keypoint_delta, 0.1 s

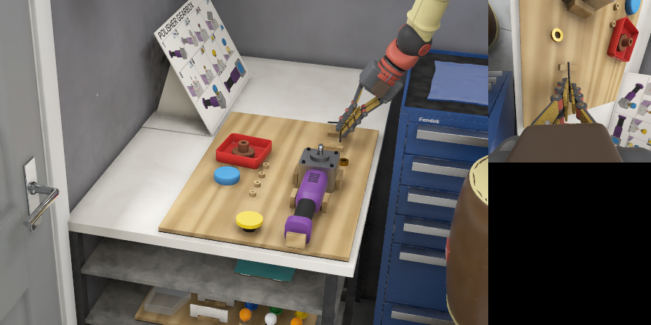R 271 882 1830, -52 85 4, -85 -53 6, 3. Base. Camera 943, 1 48 88, 100 -2 0

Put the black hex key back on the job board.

R502515504499499498507505503 B500500500
